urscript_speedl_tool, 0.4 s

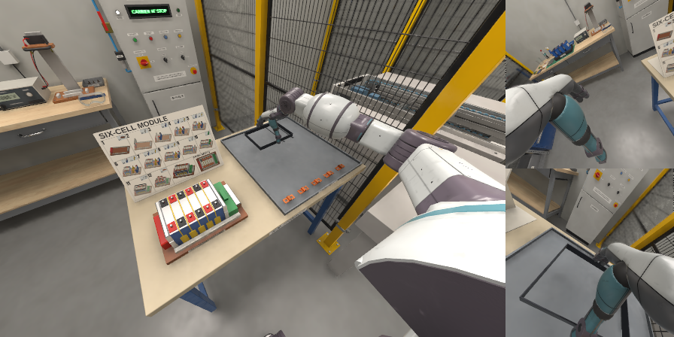R 85 529 775, 1 100 1, -54 0 84, 119, tips 22 -29 144, 30 143 146, 5 142 147. L -626 287 -7, 0 100 1, 74 0 -67, 119, tips 21 13 152, 30 -130 154, 6 -130 154. Base. Head -28 46. Camera 617, 0 72 70, 100 0 0

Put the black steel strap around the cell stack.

speedl(in_tool([0.203, -0.088, -0.048, 0.03, 0.00, -0.01]), a=5) # right
rq_move(0) # right
set_thumb([-0.003, -0.001, -0.001]) # right
set_index([0.000, 0.000, 0.000]) # right
set_middle([0.000, 0.000, 0.000]) # right
speedl(in_tool([0.000, 0.000, 0.000, 0.00, 0.00, 0.00]), a=5) # left
rq_move(0) # left
set_thumb([0.000, 0.000, 0.000]) # left
set_index([0.000, 0.000, 0.000]) # left
set_middle([0.000, 0.000, 0.000]) # left
set_base([0.000, 0.000, 0.000])
set_head([0.00, 0.00])
